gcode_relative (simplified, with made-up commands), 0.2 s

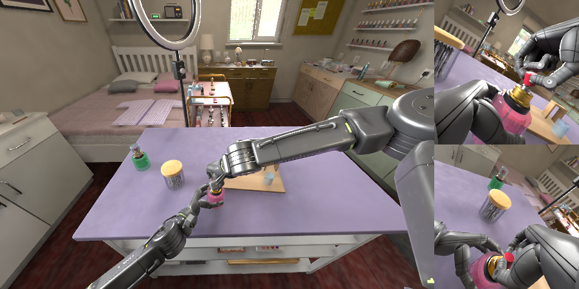R 458 11 111, -6 1 -100, 81 58 -4, 2, tips 19 29 89, 15 50 92, 5 38 53, -9 36 46, -18 35 43. L 461 1 49, 35 -91 -23, -94 -33 -11, 56, tips 13 -5 104, 17 -73 105, 3 -73 105, -11 -74 102, -24 -71 92. Base. Camera 160 4 520, 78 0 -62, 0 -100 0

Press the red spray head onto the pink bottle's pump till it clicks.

T1 G91 G1 X-0.3 Y-0.7 Z-4.3 A0.0 B0.0 C0.0 S0.0
T2 G91 G1 X0.0 Y0.0 Z0.0 A0.0 B0.0 C0.0 S41.0
T2 M100 (little) 0.2 1.3 -0.2
